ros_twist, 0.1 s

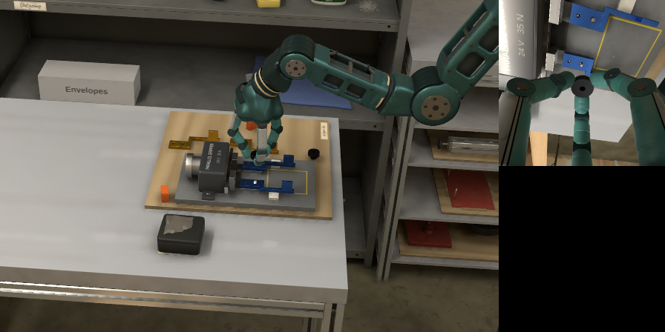R 407 353 1009, 0 0 -100, -84 -54 0, 20, tips 0 -18 152, 17 10 152, -15 9 152. Base. Camera -679 1230 1925, 65 -51 -56, -60 -80 3

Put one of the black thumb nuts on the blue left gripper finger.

twist: {linear: {x: 0.000, y: 0.000, z: 0.000}, angular: {x: 0.00, y: 0.00, z: 0.00}}
gripper: {position: 0.005}
thumb: {thumb_x: 0.000, thumb_y: 0.000, thumb_z: 0.000}
index: {index_x: -0.001, index_y: -0.010, index_z: 0.000}
middle: {middle_x: 0.000, middle_y: 0.000, middle_z: 0.000}
cmd_vel: {linear: {x: 0.000, y: 0.000}, angular: {z: 0.00}}
